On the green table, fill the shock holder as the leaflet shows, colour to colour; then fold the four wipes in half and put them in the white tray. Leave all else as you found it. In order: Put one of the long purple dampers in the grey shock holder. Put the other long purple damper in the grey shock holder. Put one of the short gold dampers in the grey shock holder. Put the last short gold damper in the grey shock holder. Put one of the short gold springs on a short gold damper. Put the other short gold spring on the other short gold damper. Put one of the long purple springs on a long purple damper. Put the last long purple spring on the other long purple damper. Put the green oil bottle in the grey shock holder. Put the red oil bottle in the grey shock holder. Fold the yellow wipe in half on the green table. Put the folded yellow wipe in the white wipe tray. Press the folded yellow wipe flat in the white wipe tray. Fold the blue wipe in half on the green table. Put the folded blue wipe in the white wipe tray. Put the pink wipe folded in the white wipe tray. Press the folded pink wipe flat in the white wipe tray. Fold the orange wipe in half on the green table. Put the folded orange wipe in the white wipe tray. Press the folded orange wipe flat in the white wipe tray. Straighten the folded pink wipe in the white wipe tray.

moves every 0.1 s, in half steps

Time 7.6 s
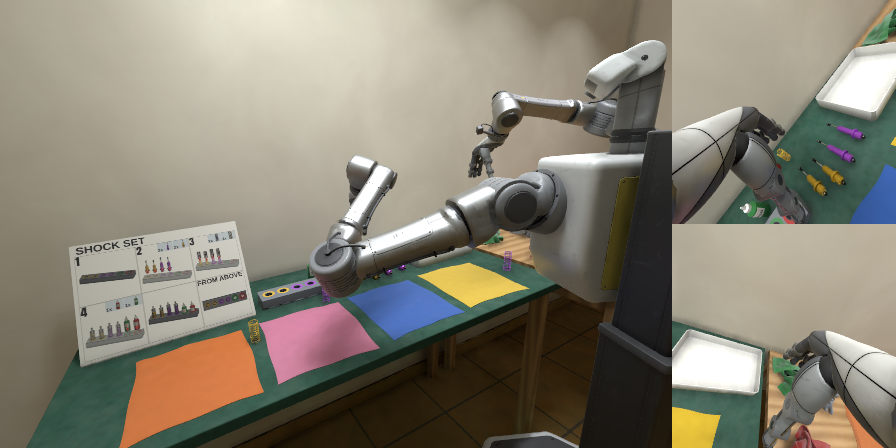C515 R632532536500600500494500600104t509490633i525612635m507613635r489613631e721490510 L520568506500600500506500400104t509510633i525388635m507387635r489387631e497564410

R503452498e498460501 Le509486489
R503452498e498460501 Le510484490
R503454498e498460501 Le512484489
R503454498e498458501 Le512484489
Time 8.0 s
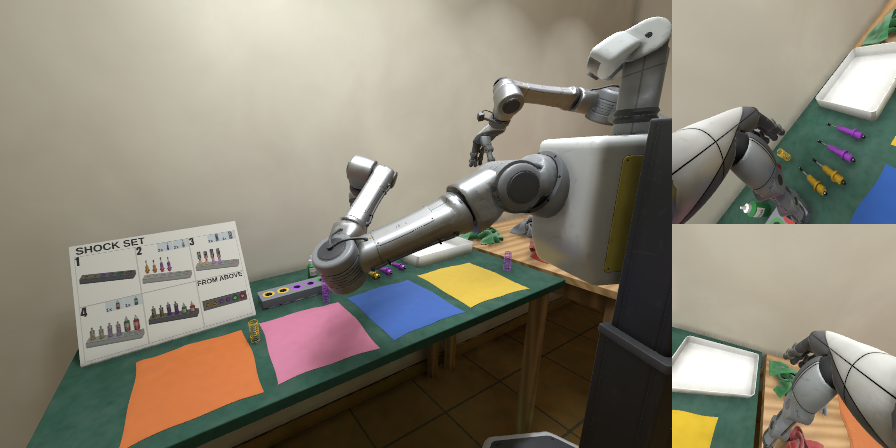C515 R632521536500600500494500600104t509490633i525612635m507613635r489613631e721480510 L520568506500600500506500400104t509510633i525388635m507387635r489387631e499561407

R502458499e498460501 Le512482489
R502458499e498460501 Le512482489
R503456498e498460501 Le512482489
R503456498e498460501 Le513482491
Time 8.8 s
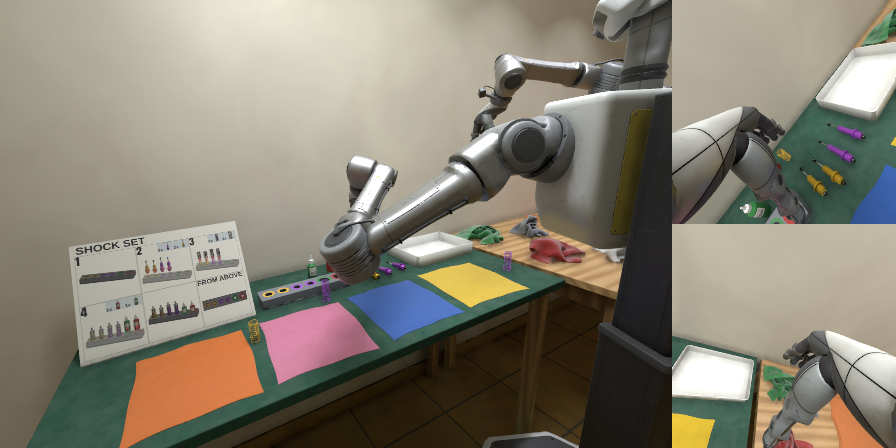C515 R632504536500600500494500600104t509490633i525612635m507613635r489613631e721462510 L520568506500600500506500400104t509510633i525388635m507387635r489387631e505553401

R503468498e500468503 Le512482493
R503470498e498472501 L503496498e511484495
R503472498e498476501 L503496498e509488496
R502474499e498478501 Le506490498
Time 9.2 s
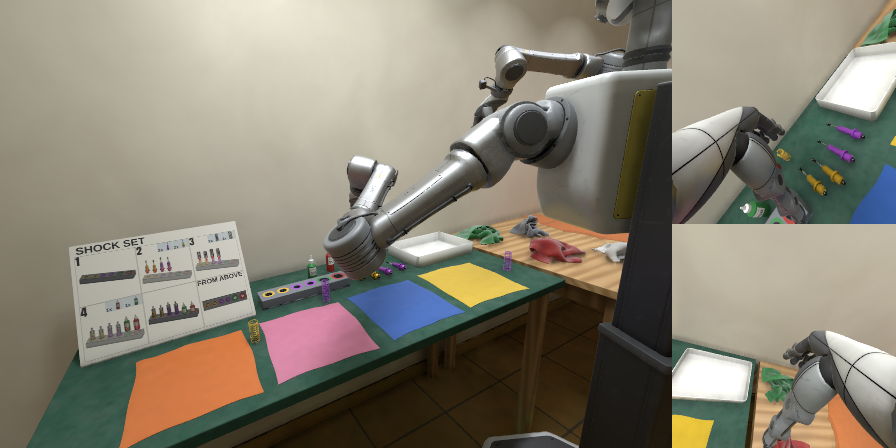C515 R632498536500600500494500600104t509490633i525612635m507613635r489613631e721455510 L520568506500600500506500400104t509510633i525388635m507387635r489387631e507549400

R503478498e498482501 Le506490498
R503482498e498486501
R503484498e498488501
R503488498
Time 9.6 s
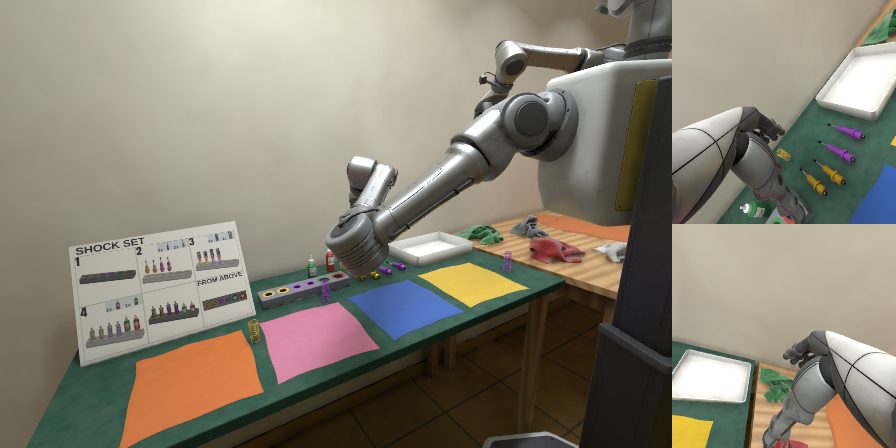C515 R632495536500600500494500600104t509490633i525612635m507613635r489613631e721452510 L520568506500600500506500400104t509510633i525388635m507387635r489387631e508547399

R502490496
hold
hold
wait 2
Li498500500m499513500r500505501
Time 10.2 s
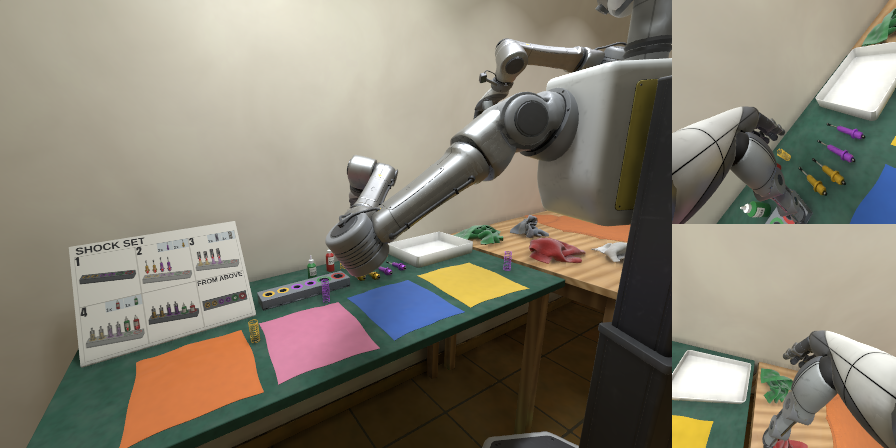C515 R632494536500600500494500600104t509490633i525612635m507613635r489613631e721451510 L520568506500600500506500400104t509510633i525388635m506388635r489387631e508547399

Li495500500m498542489r499529498
Li493500500m499560463r499563474
Li494500500m501550448r501563447
Li496500500m502524457r504536447
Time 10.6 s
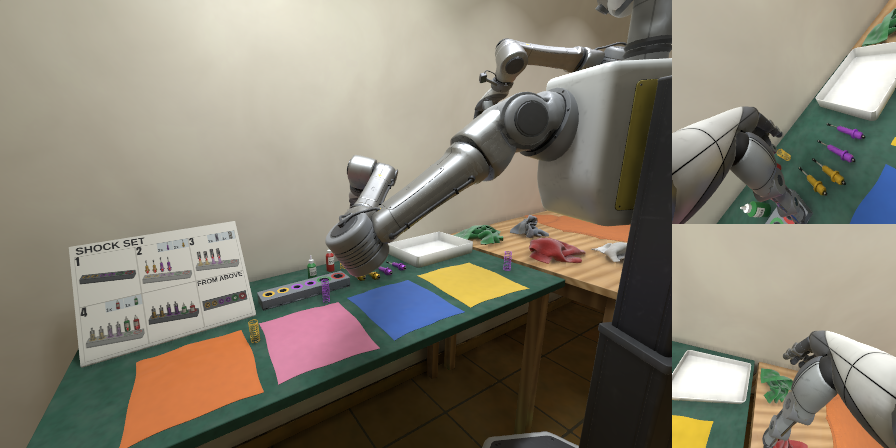C515 R632494536500600500494500600104t509490633i525612635m507613635r489613631e721451510 L520568506500600500506500400074t509510633i518388635m506451593r489454595e508547399

Lm501506479r503510467
Lm501501494
Lr500500494
L503496498500498500500t501495501i500503501m500500499
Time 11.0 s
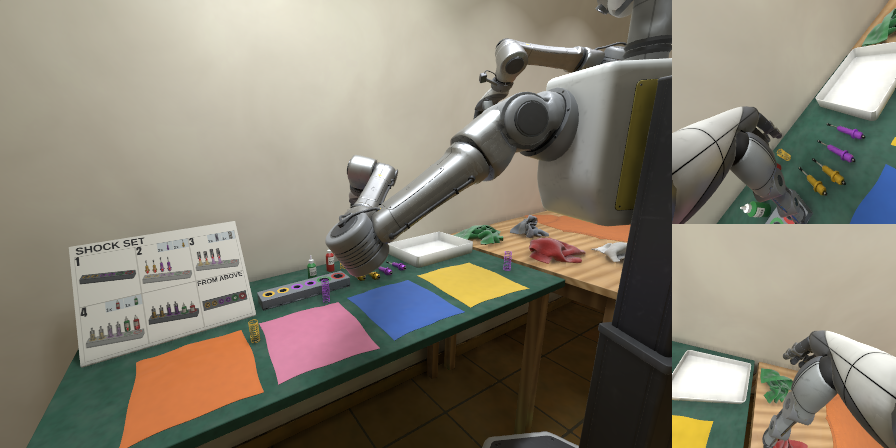C515 R632494536500600500494500600104t509490633i525612635m507613635r489613631e721451510 L520568506500600500506500400072t509510633i516390635m507453581r490457573e508547399

L504496499500490500500t501492501i500506501
L506498501499484498500t502490500i500509500
L506498501496478498500t502490500i500510500
L507500502496474498500t502490500i500509500
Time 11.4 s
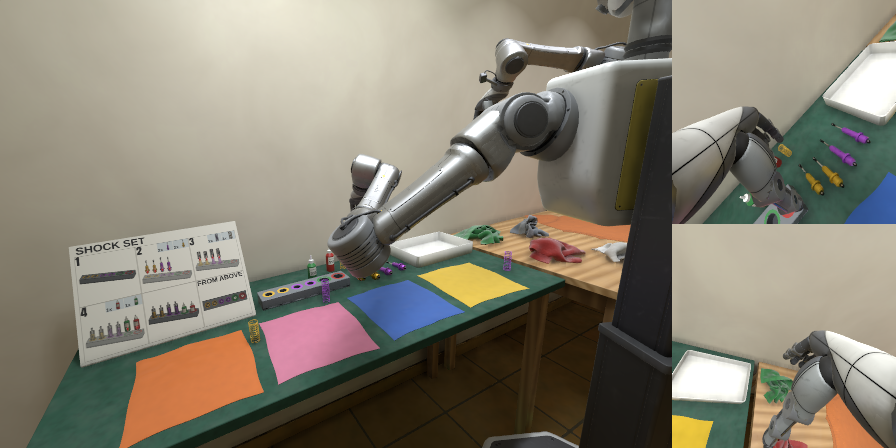C515 R632494536500600500494500600104t509490633i525612635m507613635r489613631e721451510 L521568506502600498520498402055t511498634i517401636m507453580r489456571e509549401

L510500503496470498500t502490500i500510500
L510502503493468498500t502489500i500511500
L508502504493466498500t502489500i500510499
L511504505493466500500t502489500i500509500
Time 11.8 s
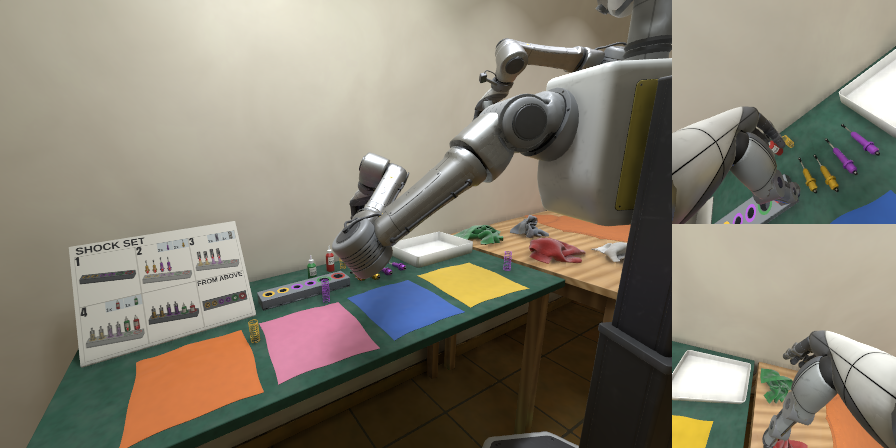C515 R632494536500600500494500600104t509490633i525612635m507613635r489613631e721451510 L522569507505600494543493410035t513485634i517414635m507453580r489456571e511552407

L511504505493468500500t502491500i500510500
L509504506493468500500t501492500i499505500
L509506506491468501500i500505500
L512508506491468501500t500500501i500503500
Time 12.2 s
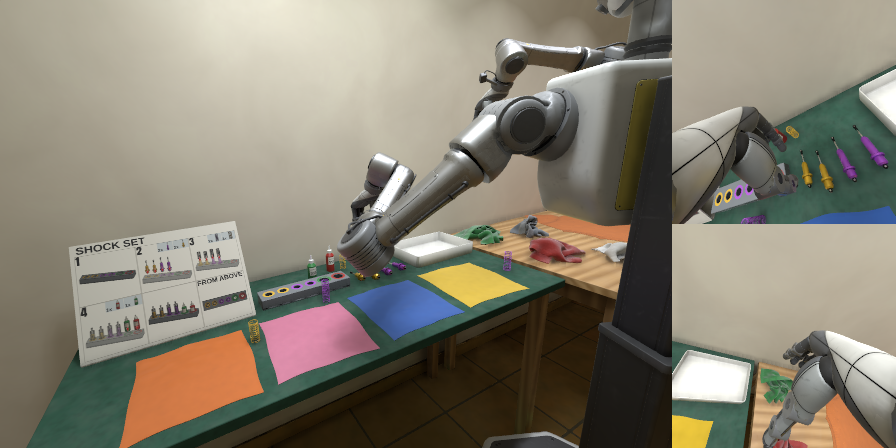C515 R632494536500600500494500600104t509490633i525612635m507613635r489613631e721451510 L524571509506599490564488424023t514476634i516421635m507453580r489456571e514555416

L513510508491468501500t500499500i500503500e503494545
L512510506488468501500t500494499i500508499m500500499e491478541
L512510506488468501500t500499500i499501500m500499500e490478544
L513512508490468503500t500499500e484472546
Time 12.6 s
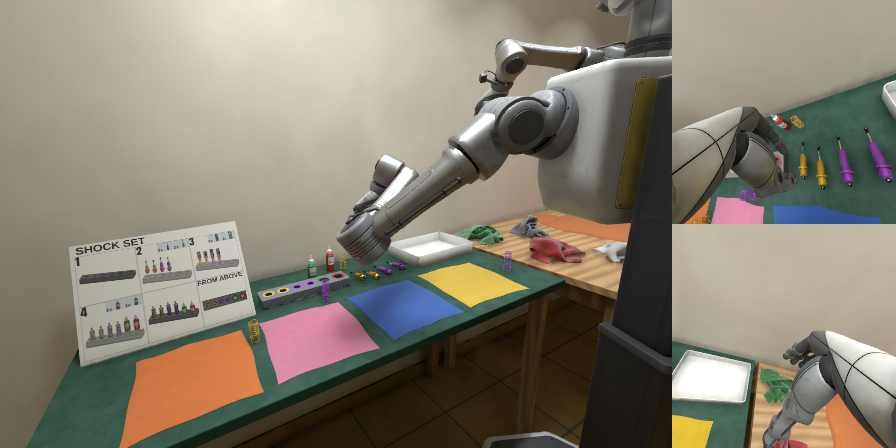C515 R632494536500600500494500600104t509490633i525612635m507613635r489613631e721450510 L527573510509598484581484443019t515474634i516425635m507453580r489456571e514553425

L514514509490470503500t500502500i500497500m500500501e467446546
L511514509488470501500e455420547
L510514507486470501500e460412554
R503498498 L510514507486468501500e472418557
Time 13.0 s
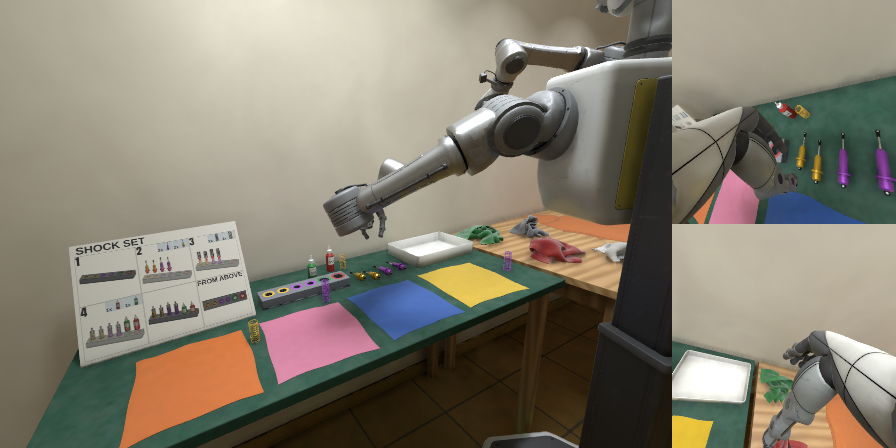C515 R632494536500600500494500600104t509490633i525612635m507613635r489613631e721451510 L529577512511597476592481466021t514475634i516423635m507453580r489456571e506538436

L513514508487470502500e485430561
L514516509487470502500e494440564
L513520511484470502500e503452562
L511522512482472503500e513460565
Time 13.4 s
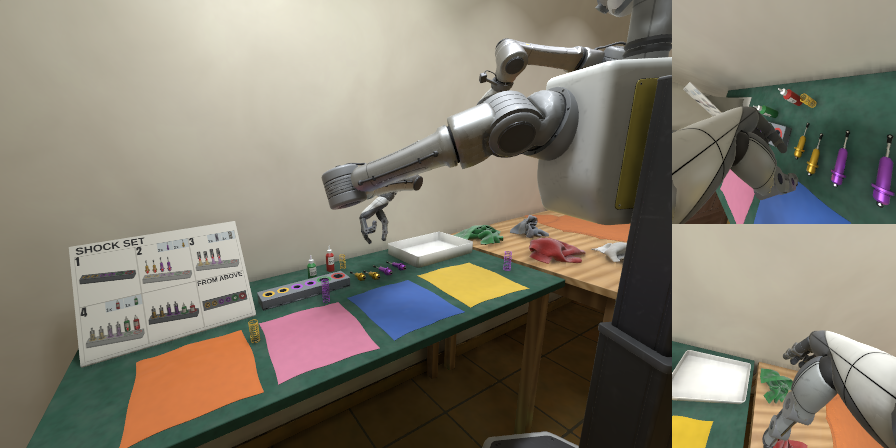C515 R632494536500600500494500600104t509490633i525612635m507613635r489613631e721451510 L532582514515594468598481490021t514475634i517423635m507453580r489456571e504525449

L510524510482472506500e518466566
L513526511482472506500e523474565
L513528511481474504500e529484563
L513528511481474504500e533488562
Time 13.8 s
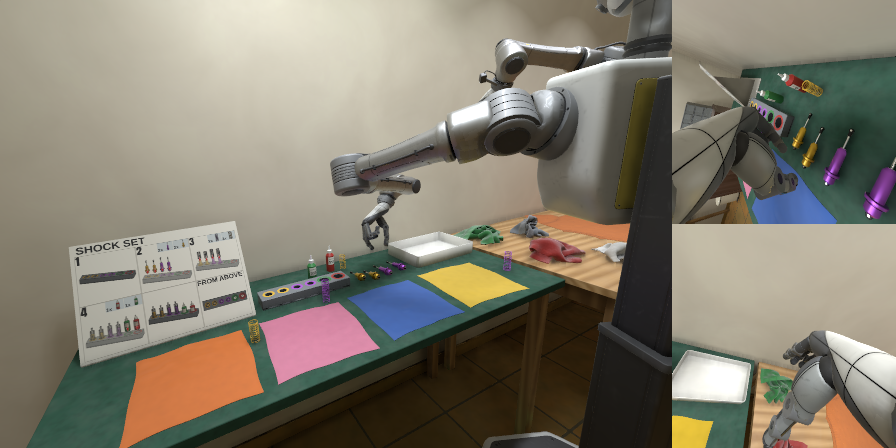C515 R632494536500600500494500600104t509490633i525612635m507613635r489613631e721451510 L534589516519589458598485513021t514475634i517423635m507453580r489456571e509519462

L511528512482474506500e538492562
L511530512480476507500e543496563
L511532509479476505500e548502562
L511530509482478506500e548506556
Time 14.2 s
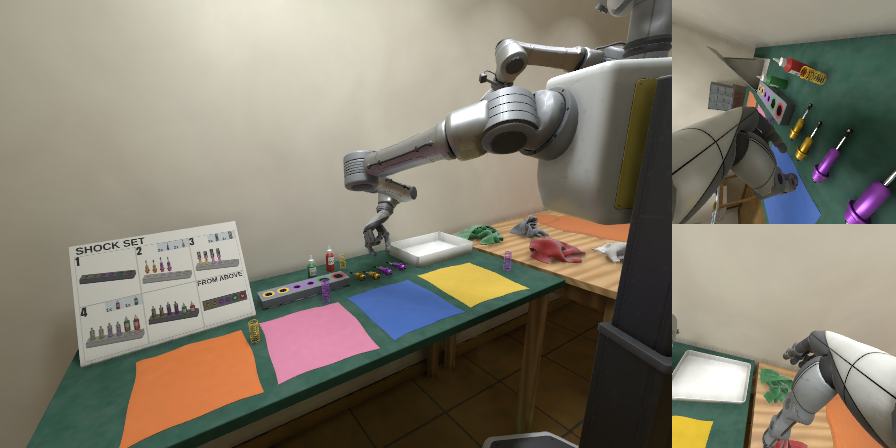C515 R632494536500600500494500600104t509490633i525612635m507613635r489613631e721450510 L536596519525582449594493534021t514475634i517423635m507453580r489456571e517517475

L509524509484480505500e548508549
L508520507486484505500e545508541
L506516505491488504500e537508530
L506510501494492502500e527506523
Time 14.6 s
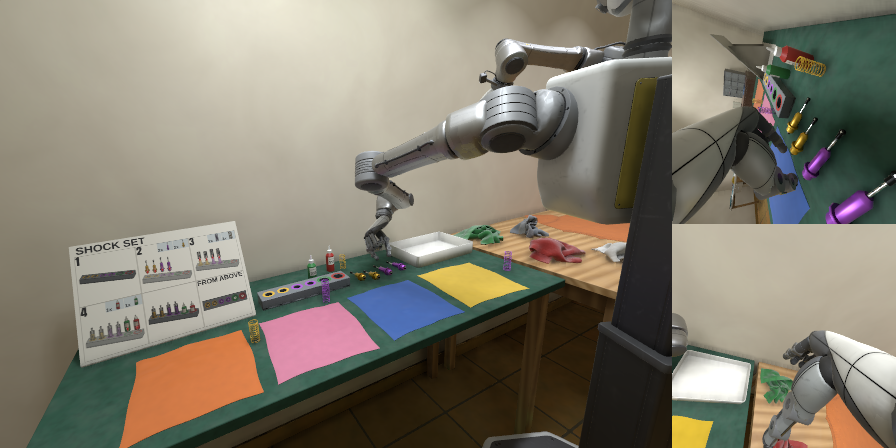C515 R632494536500600500494500600104t509490633i525612635m507613635r489613631e721450510 L538600520529578444589499545021t514475634i517423635m507453580r489456571e526518483

hold
hold
L502496499
hold
hold
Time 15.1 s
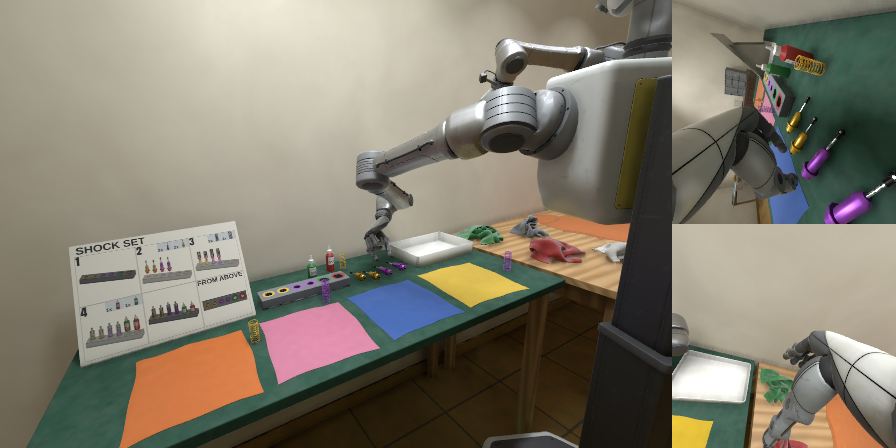C515 R632494536500600500494500600104t509490633i525612635m507613635r489613631e721450510 L538601521529578444589500545021t514475634i517423635m507453580r489456571e527518484

hold
hold
L504496495
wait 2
L503496498
hold
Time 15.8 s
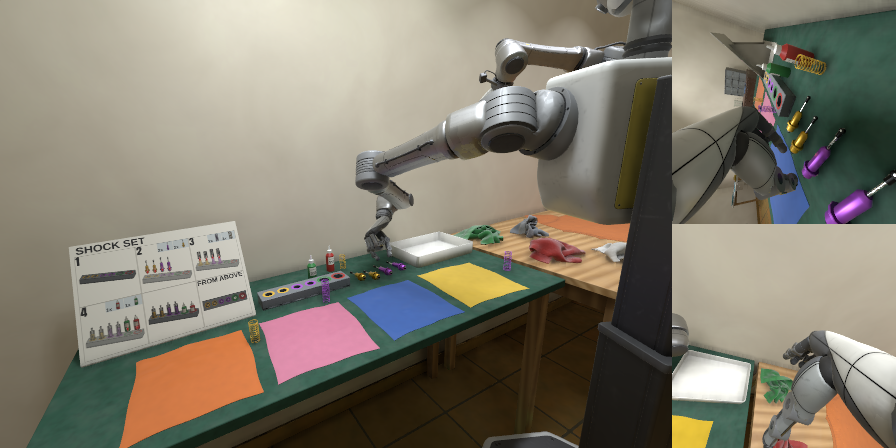C515 R632494536500600500494500600104t509490633i525612635m507613635r489613631e721450510 L538600520529578444589499545021t514475634i517423635m507453580r489456571e527518484

hold
L501506502e516502515
L500518507e527502523
L500528510e533504525
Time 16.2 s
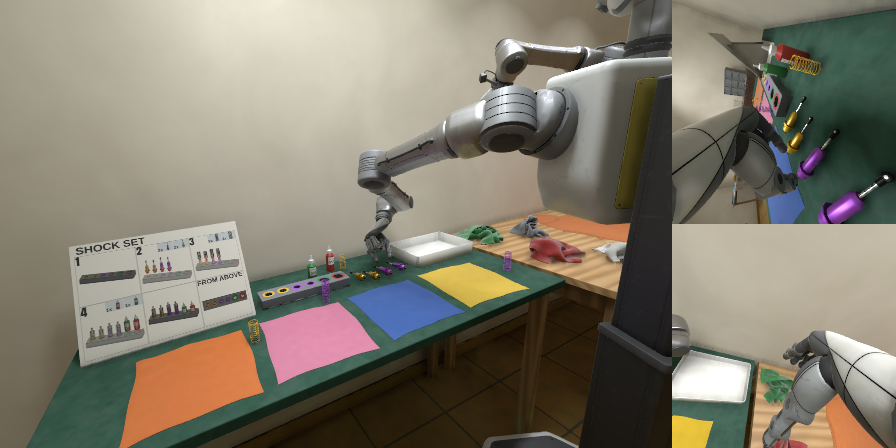C515 R632494536500600500494500600104t509490633i525612635m507613635r489613631e721450510 L538603522529577444589499545021t514475634i517423635m507453580r489456571e529518486

L499532508e537506530
L500530507501500502500e536506526
L501526504e533508521
L502524499e527512517
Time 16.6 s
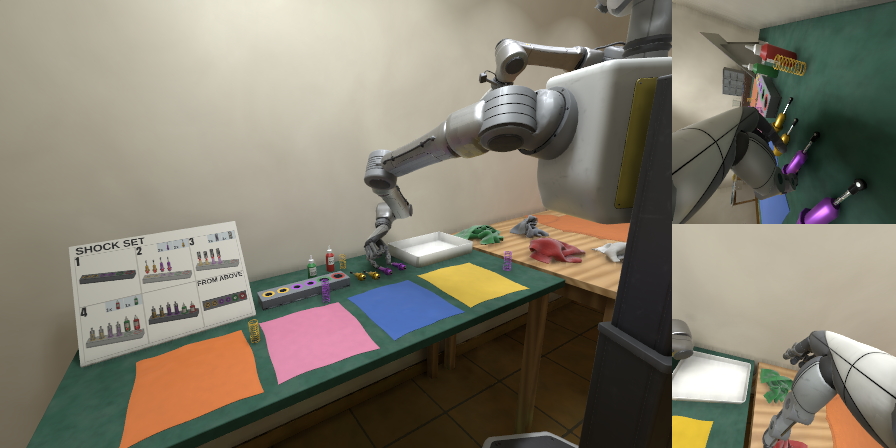C515 R632494536500600500494500600104t509490633i525612635m507613635r489613631e721450510 L537611523529577444589500545021t514475634i517423635m507453580r489456571e535519490

L500518497
L502514499
L502510499
L503506498
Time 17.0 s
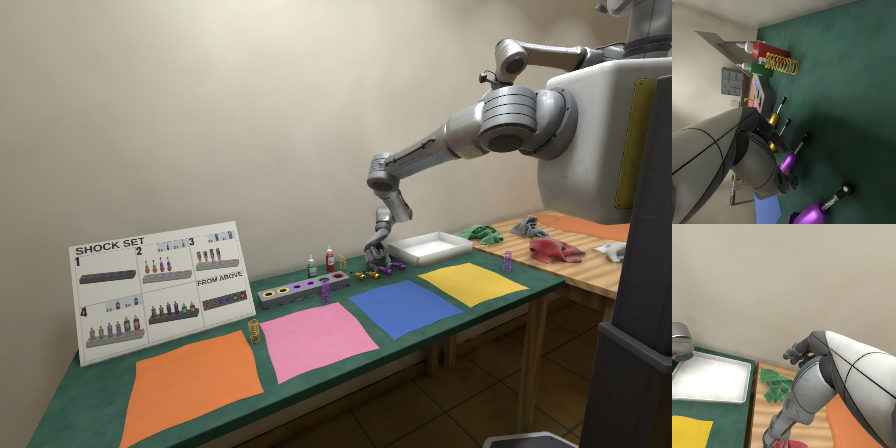C515 R632494536500600500494500600104t509490633i525612635m507613635r489613631e721450510 L537614523529578444589500545021t514475634i517423635m507453580r489456571e537521491

hold
hold
L500498497
L499498496t501496500i500503500
L500498497i500504500
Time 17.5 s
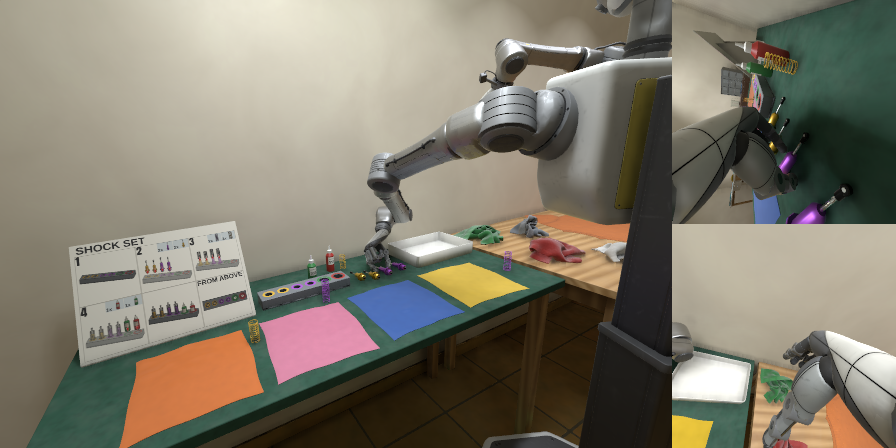C515 R632494536500600500494500600104t509490633i525612635m507613635r489613631e721450510 L537614523529578444589500545020t514475634i517424635m507453580r489456571e537521491

hold
Lt501497500i500504500
Li500504500
Lt500497500
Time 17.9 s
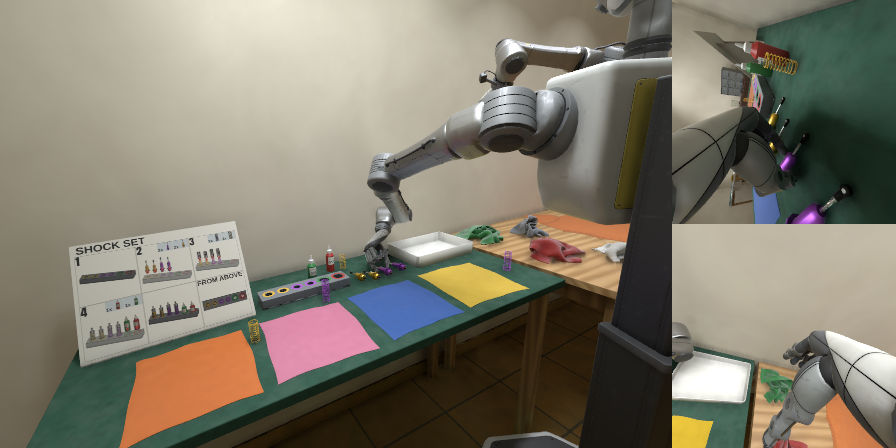C515 R632494536500600500494500600104t509490633i525612635m507613635r489613631e721450510 L537614523529578444589500545013t515470634i517428635m507453580r489456571e538521491

Li500504500
Lt501497500i500504500
Li500504500
Lt500497500i500504500
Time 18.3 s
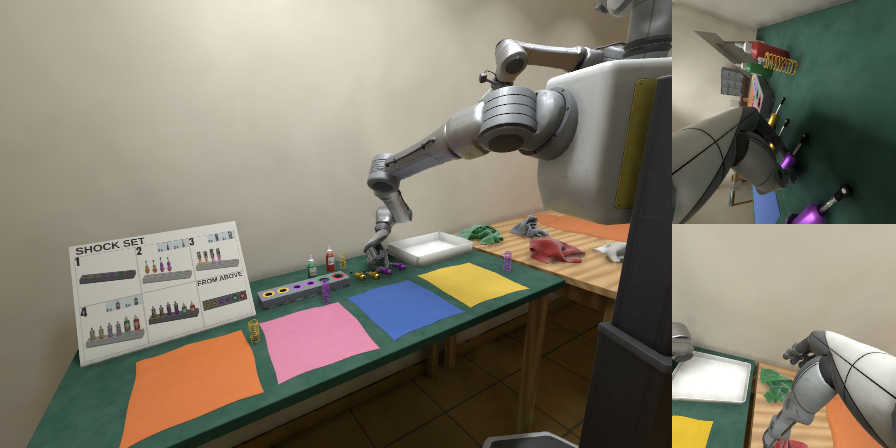C515 R632494536500600500494500600104t509490633i525612635m507613635r489613631e721450510 L537614523529578444589500545008t516467634i517433635m507453580r489456571e538521491

Lt500497500i500504500
Li500505500
Li500504499
L502496496t501490497i502511496m500500497r500500498
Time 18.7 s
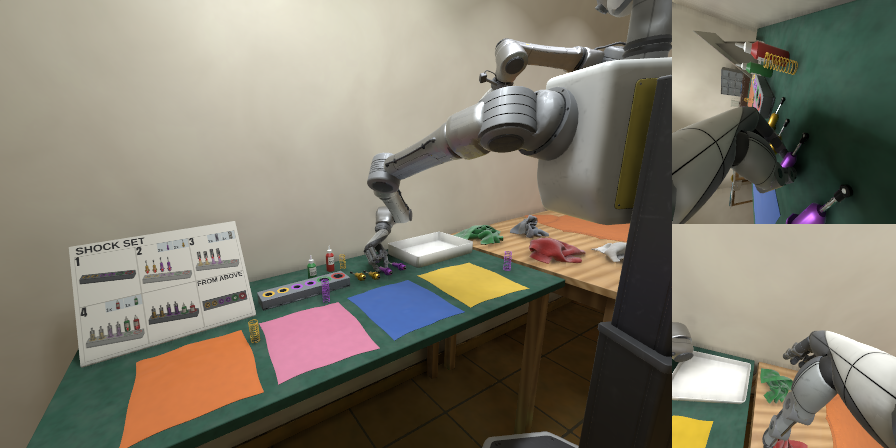C515 R632494536500600500494500600104t509490633i525612635m507613635r489613631e721450510 L537614523529578444589500545006t516467634i517435636m507453580r489456571e538521491

L502490496t501481494i503518493r500500497
L502482496t502479492i503518492m500500496r500500497
L503472498t502478493i503519493m500500497r500500497
L503466498t502479493m500500497r500500497e498474507
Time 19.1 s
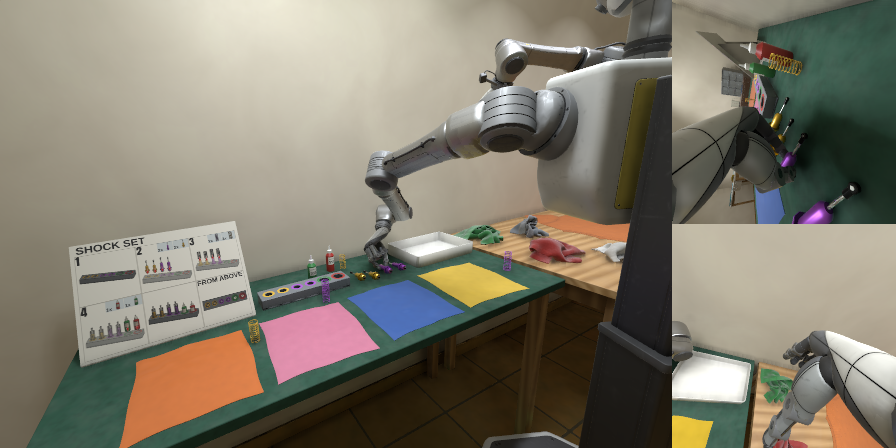C515 R632494536500600500494500600104t509490633i525612635m507613635r489613631e721450510 L537611523529578444589500545004t516465634i517437635m507453576r489456568e535519491

L501458494501500502500t502479493m500500497r500500497e494460512
L501454492t502480493m500500497r500500497e488456504
L503452488507500502500t502480493m500500497r500499497e478448497
L504452485511500505500t502480493m500500497r500499497e475440493
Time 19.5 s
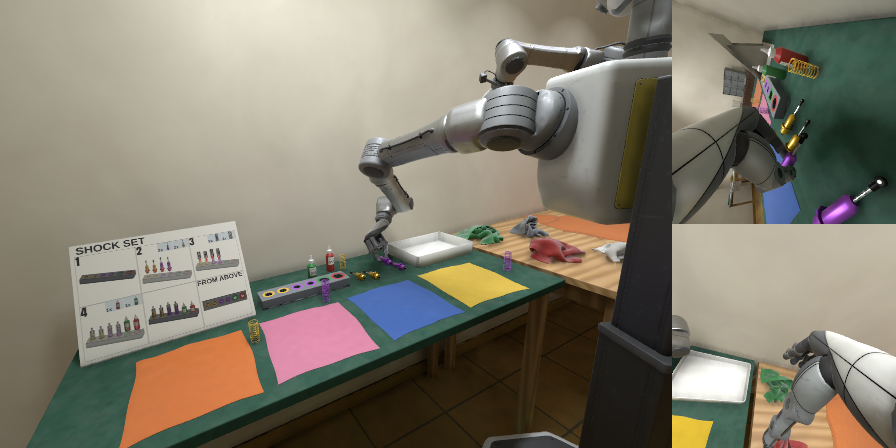C515 R632494536500600500494500600104t509490633i525612635m507613635r489613631e721450510 L537603522527580446589500545004t516465634i517437635m507453573r489456564e531508490

L501456482509500506500t502479493m500500497r500499497e478454494
L503464483508500504500t502479493m500500497e481470491
L505478489t502479493m500500497r500499498
L502490496t502480493m500499498
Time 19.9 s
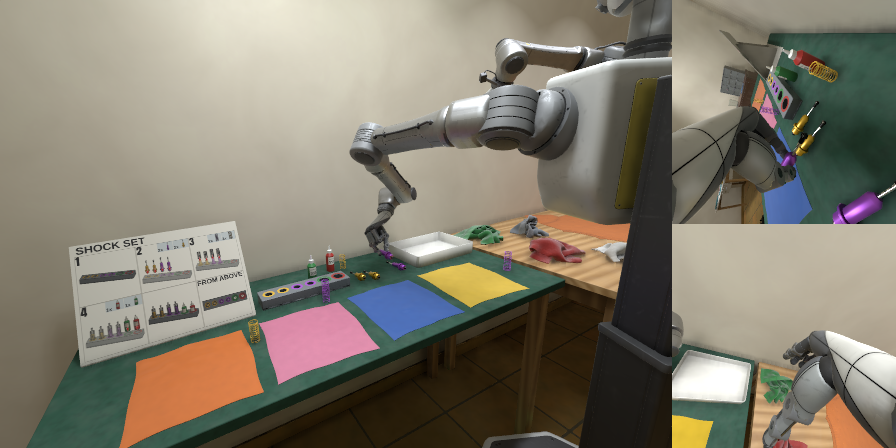C515 R632494536500600500494500600104t509490633i525612635m507613635r489613631e721450510 L537596519525584452589500545004t516465634i517437635m507452569r489455561e525499488

Lt502480493m500499498r499499499
Lt502480493
Lt502480493
L498494494504500495500t502480493
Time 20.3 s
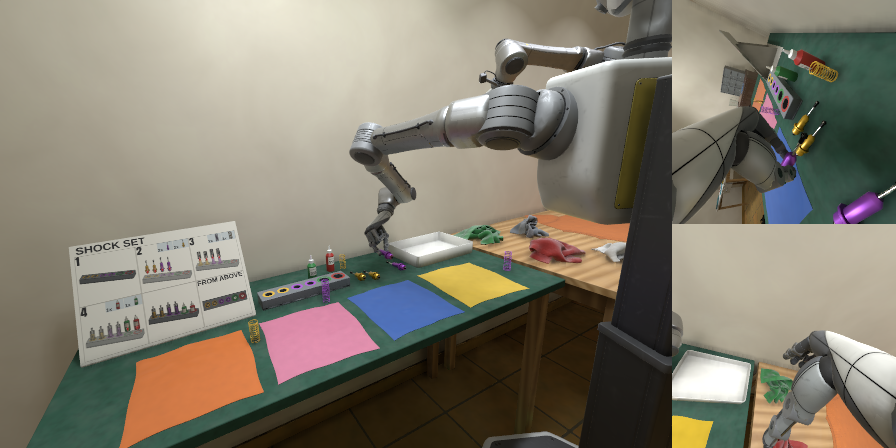C515 R632494536500600500494500600104t509490633i525612635m507613635r489613631e721450510 L537596519525584451589500545004t516465634i517437635m507451568r488454560e525499488

L495490489509502489500t502480493
L491486487513502483500t502480493
L488482484516502478500t502480493
L484482482518502474500t502480493
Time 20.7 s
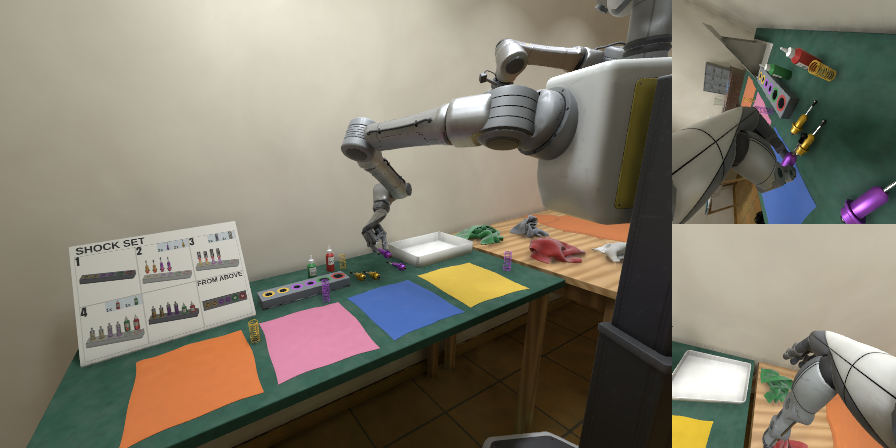C515 R632494536500600500494500600104t509490633i525612635m507613635r489613631e721450510 L536594517534584458589485543004t516465634i517437635m507451568r488454560e517494480

L482482479520500473500t502480493
L481480477523498473500t502480493
L479480478524498475500t502480493
L477482479525498477500t502480493
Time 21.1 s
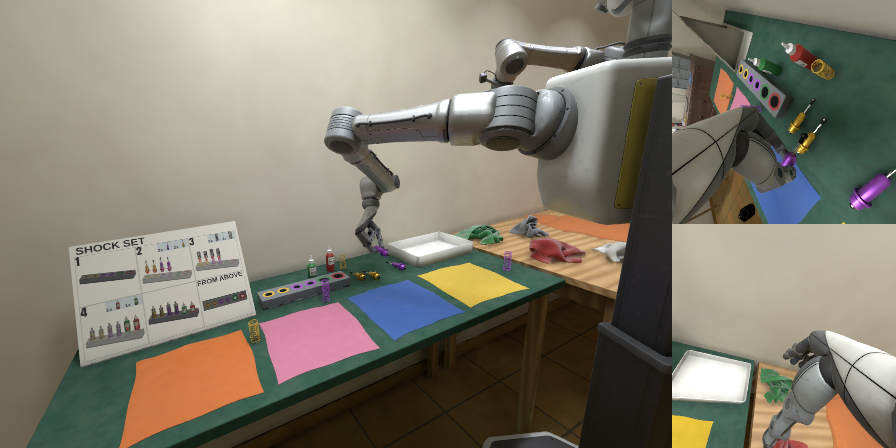C515 R632494536500600500494500600104t509490633i525612635m507613635r489613631e721450510 L532590514551581472584461538004t516465634i517437635m507451568r488454560e506488465

L475484476525498477500t501479493
L473484477526498478500t501480493
L471486477527496480500t501480493
L468486476530496483500t501480493
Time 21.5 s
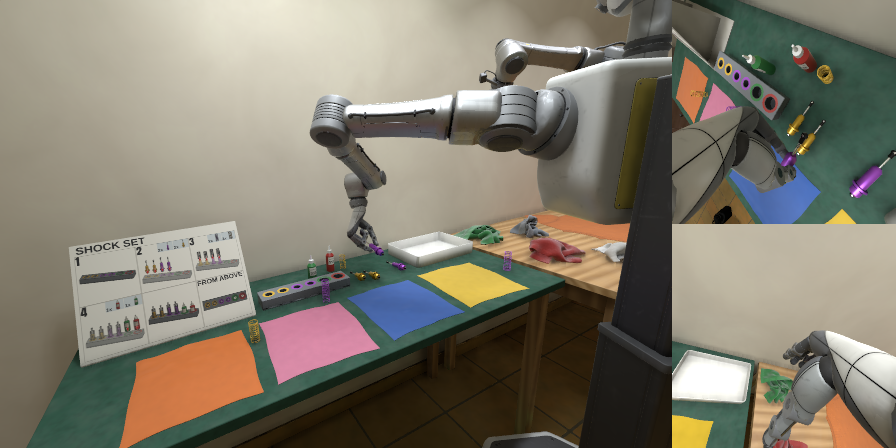C515 R632494536500600500494500600104t509490633i525612635m507613635r489613631e721451510 L526587510564576489575441530004t516465634i517437635m507451568r488454560e498483449

L466488473531496485500t501479493
L460488472532496486500t501479493
L454488471533494488500t501479493
L452488468534494492500t501480493
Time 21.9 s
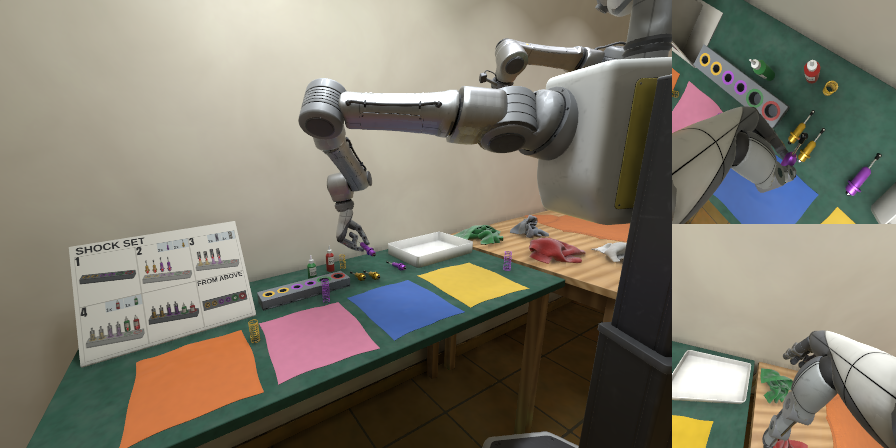C515 R632494536500600500494500600104t509490633i525612635m507613635r489613631e721451510 L517584505572569508567428516004t516465634i517437635m507451568r488454560e495477432

L448488466533494498500t501480493
L445488466533496501500t501480493
L441488464534496502500t501480493
L441490464535498507500t501480493
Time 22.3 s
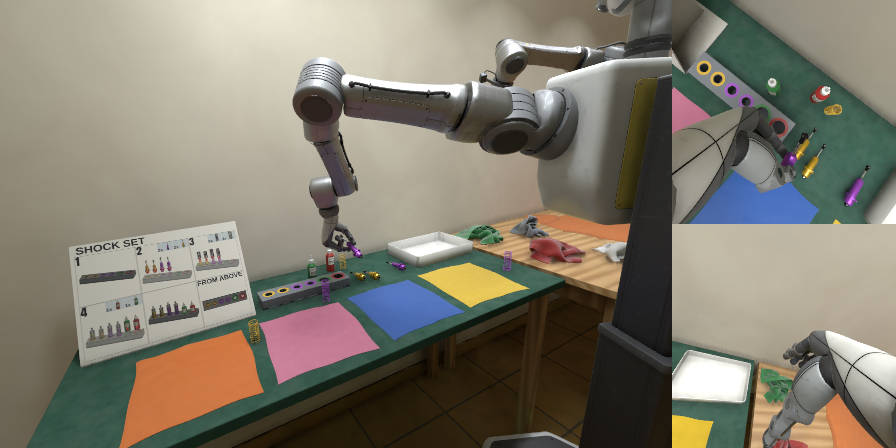C515 R632494536500600500494500600104t509490633i525612635m507613635r489613631e721451510 L505582499572564528566425499004t516465634i517437635m507451568r488454560e494470418

L442490465534498510500t501480493
L446492470531500512500t501480493
L449494471531500515500t501480493
L458494476526502516500t501480493
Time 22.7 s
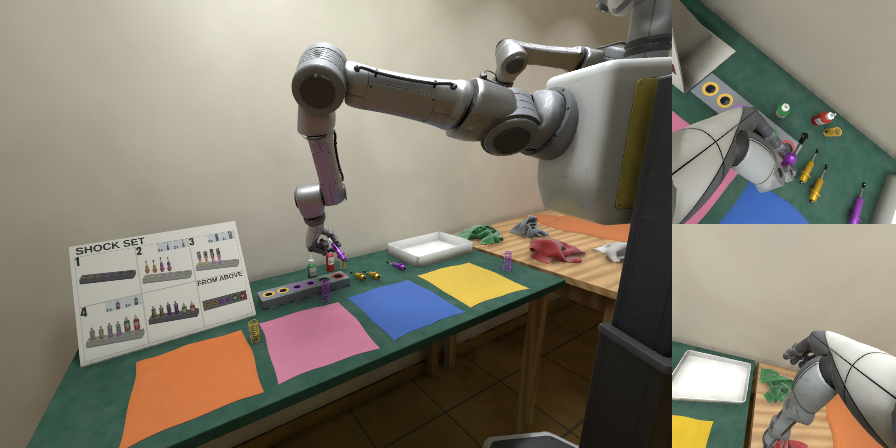C515 R632494536500600500494500600104t509490633i525612635m507613635r489613631e721451510 L492581494567561543573434481004t516465634i517437635m507451568r488454560e495466411

L469496481522504513500t501480493
L473496483522504513500t501479493
L471500484523504518500t501479493
L469502485525504521500t501480493
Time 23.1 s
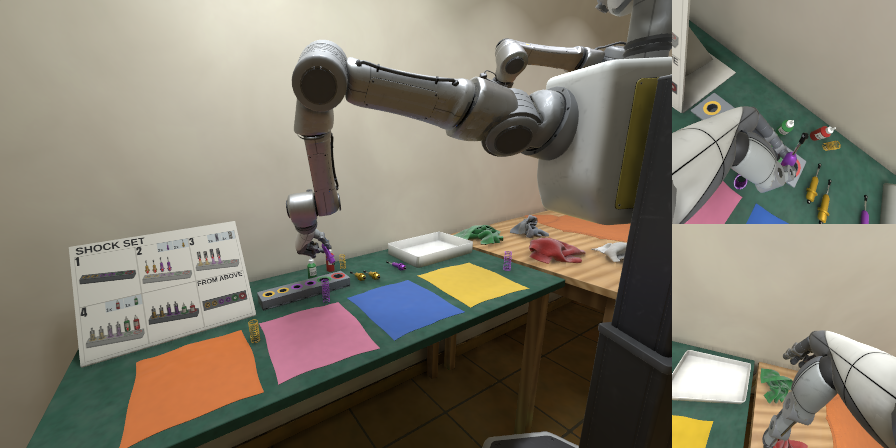C515 R632494536500600500494500600104t509490633i525612635m507613635r489613631e721451510 L484581490562560551578447468004t516465634i517437635m507451568r488454560e496466409

L472508486525506521500t501480493
L472512486524508522500t501480493
L475516489525508524500t501479493
L476518490525506524500t501479493
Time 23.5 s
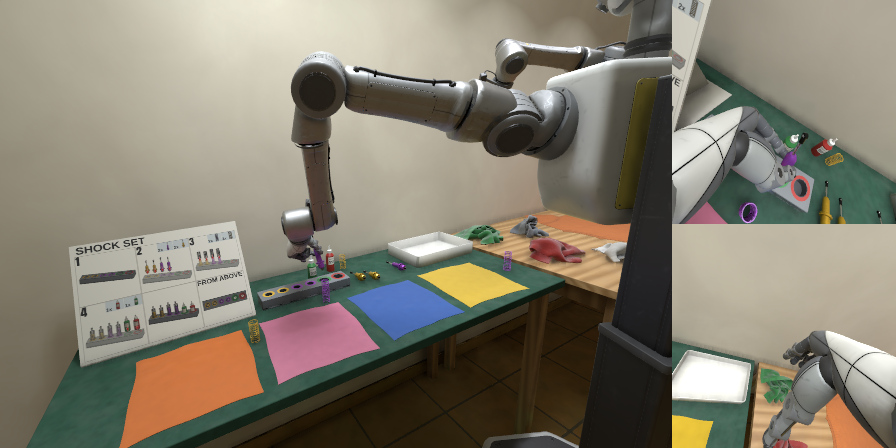C515 R632494536500600500494500600104t509490633i525612635m507613635r489613631e721451510 L477583488555559559583468455004t516465634i517437635m507451568r488454560e494470411

L478520494522506523500t501480493
L481522494519506523500t501480493
L488518497518504521500t501480492
L490514497516504515500t501479492
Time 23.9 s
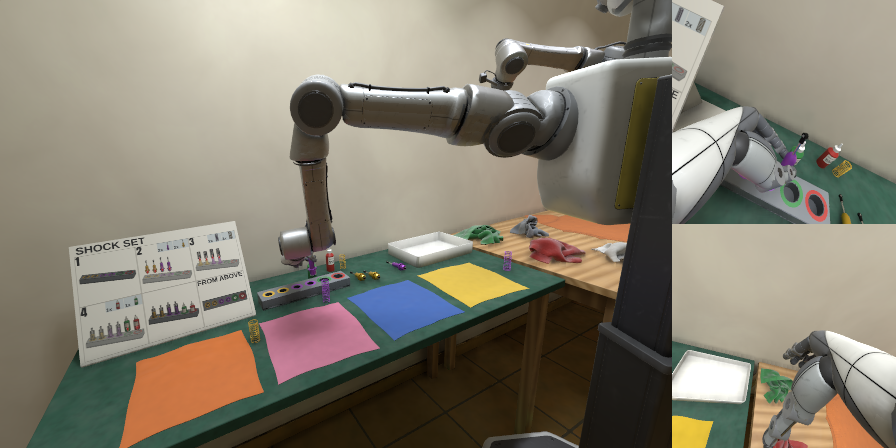C515 R632494536500600500494500600104t509490633i525612635m507613635r489613631e721451510 L472588488548559566585490448004t516465634i517437635m507451568r488454560e493478414

L493512498511502512500t501480493
L498508497509500509500t501480493
Lt501480493
L502498499501500502500t501480493
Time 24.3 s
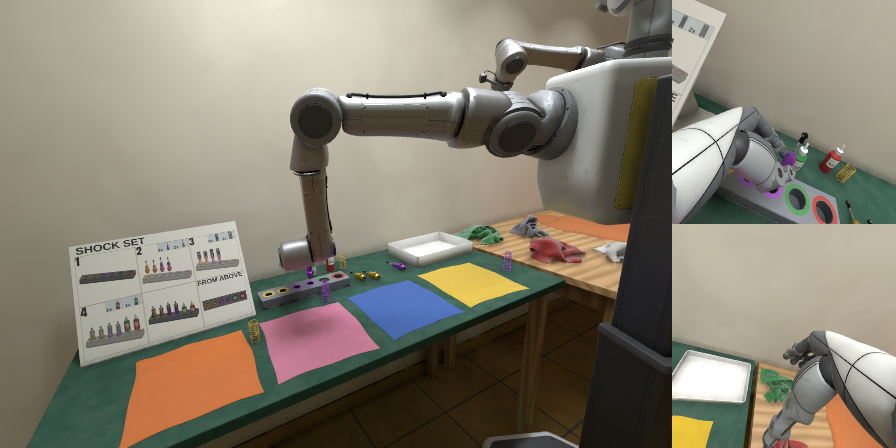C515 R632494536500600500494500600104t509490633i525612635m507613635r489613631e721451510 L471590488545557569584499446004t516465634i517437635m507451568r488454560e492483416

Lt501480493
Lt501480493
L503498498t501480493
L502504499t501480493
L500510500t501480493
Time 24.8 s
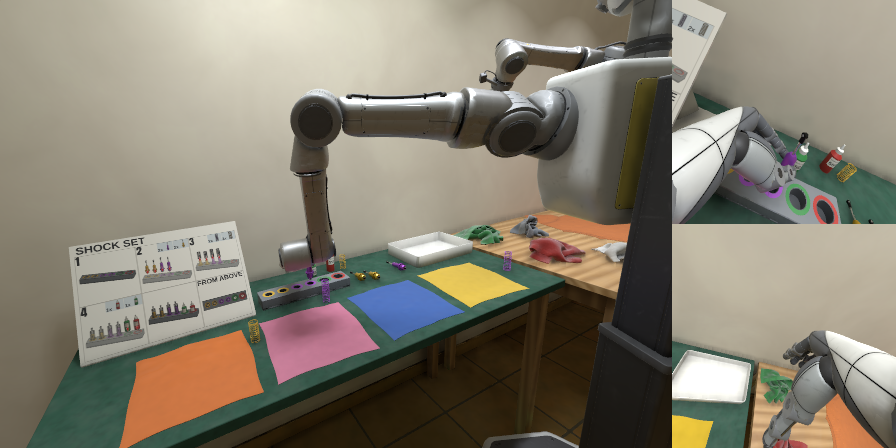C515 R632494536500600500494500600104t509490633i525612635m507613635r489613631e721451510 L471591488545557569584499446004t516465634i517437635m507451568r488454560e492483416

L500512500t501480493
L500512500t501480493
L502512499t501480493
L503512498t501480493
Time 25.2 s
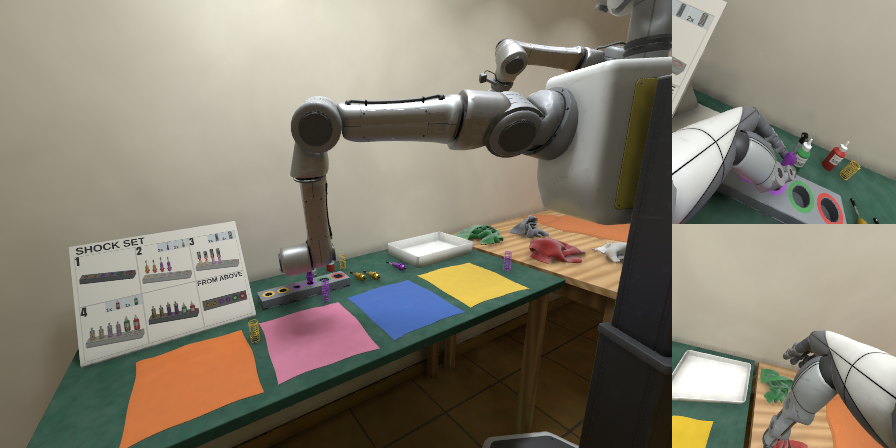C515 R632494536500600500494500600104t509490633i525612635m507613635r489613631e721451510 L471595488545557569584499446004t516465634i517437635m507451568r488454560e492487418

L502512499t501480493
L502512499t501480493
L502514499t501480493
L503514498t501480493
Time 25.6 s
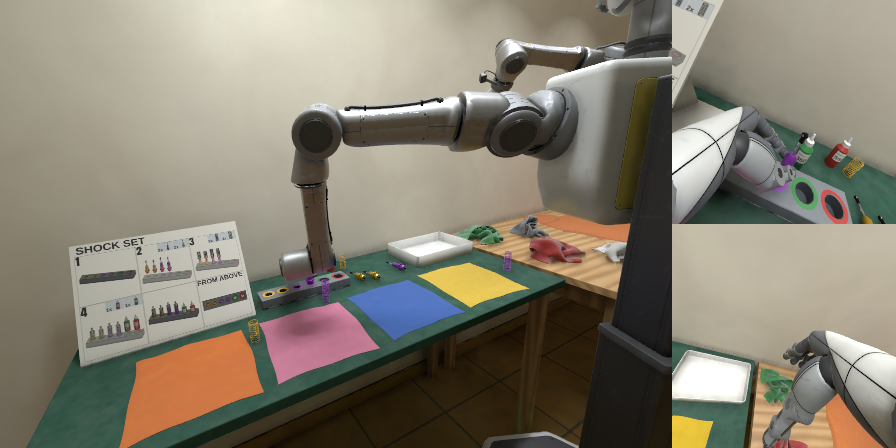C515 R632494536500600500494500600104t509490633i525612635m507613635r489613631e721451510 L471598488545557569584499446004t516465634i517437635m507451568r488454560e492490419

L503510498t501480493
L500508497t501480493
L502504499t501480493
Lt501480493
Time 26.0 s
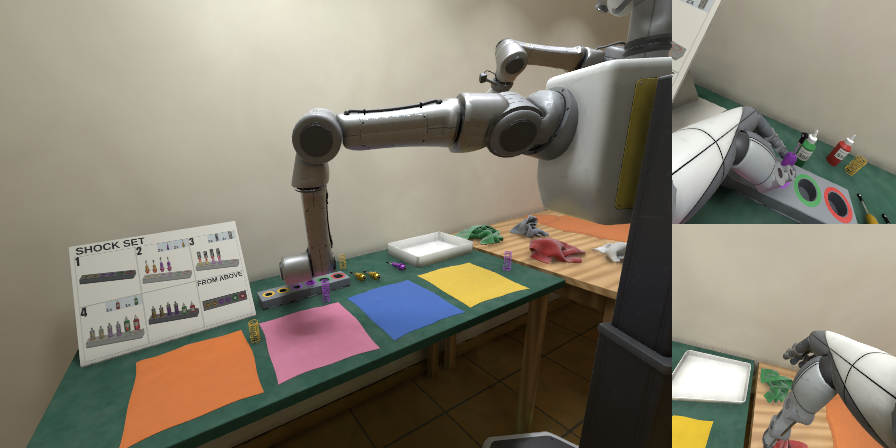C515 R632494536500600500494500600104t509490633i525612635m507613635r489613631e721451510 L470600488545557569584499446004t516465634i517437635m507451568r488454560e492492419

Lt501480493
Lt501480493
Lt500485495i502514495
Lt500496499i501504499
Lt500501500i500499500
hold
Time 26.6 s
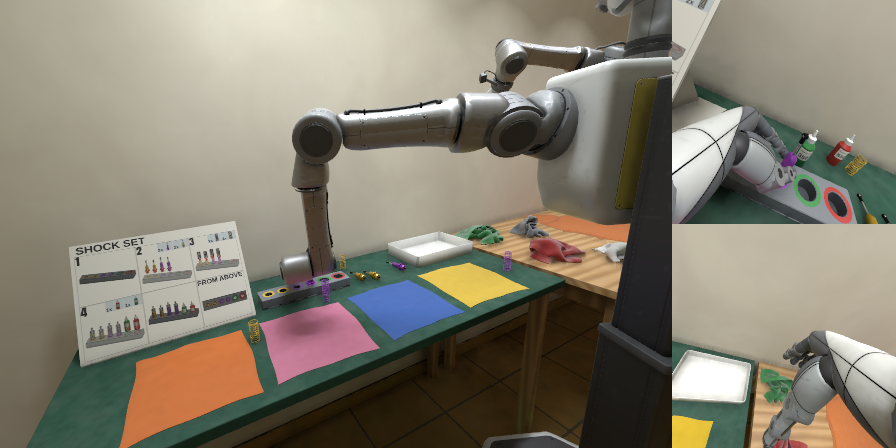C515 R632494536500600500494500600104t509490633i525612635m507613635r489613631e721451510 L470600488545557569584499446007t516466634i517435636m507451568r488454560e492492419

Li500499500
Lt500501500
Lt499503500i499497500
Lt499507500i499491500m500500502r500501504
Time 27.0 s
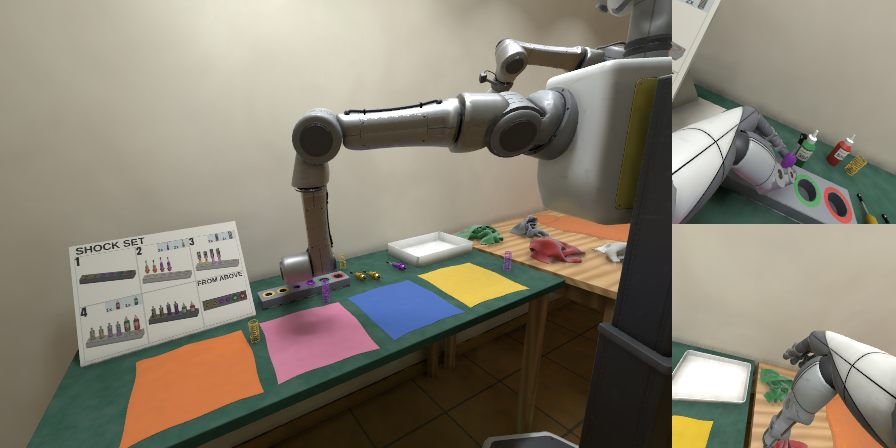C515 R632494536500600500494500600104t509490633i525612635m507613635r489613631e721451510 L470600488545557569584499446010t515468634i517433636m507451568r488454560e492492419

Lt498508500i499490500m500501508r501503507
Lt499505500m500501506r501503507
Lm500503506r500501506
Lm499500506r500500505
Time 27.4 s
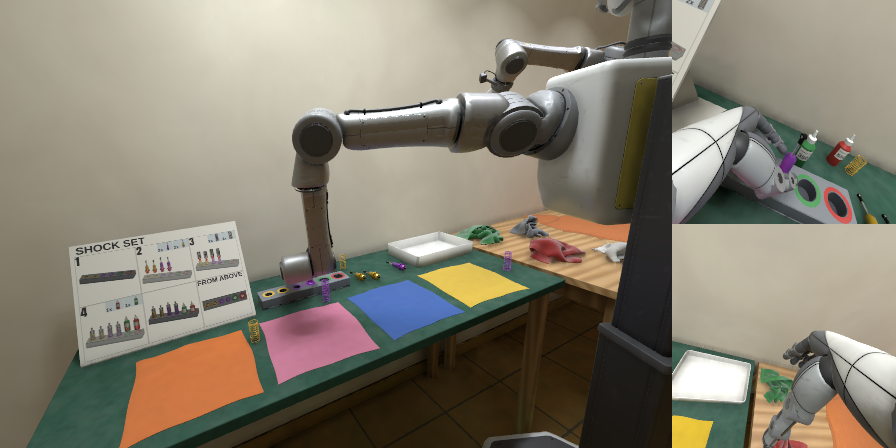C515 R632494536500600500494500600104t509490633i525612635m507613635r489613631e721451510 L470600488545557569584499446019t514475634i516424636m507454575r489457568e492492419

hold
hold
Lm500500502
hold
Lm500500501
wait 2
